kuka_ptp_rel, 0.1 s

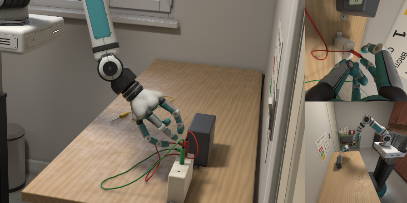R joints 28 50 108 135 31 -115, 681 -226 140, 76 1 -66, 48 -69 55, 30, tips 0 28 100, 33 -11 147, 12 16 147, -12 17 147, -33 -11 147. Torso joints 857. Camera 904 -1525 658, -21 93 -31, 97 24 6

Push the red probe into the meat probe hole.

PTP_REL {A1 -0.03, A2 -0.33, A3 0.13, A4 -0.98, A5 -0.71, A6 5.11}
GRIP(30.1)
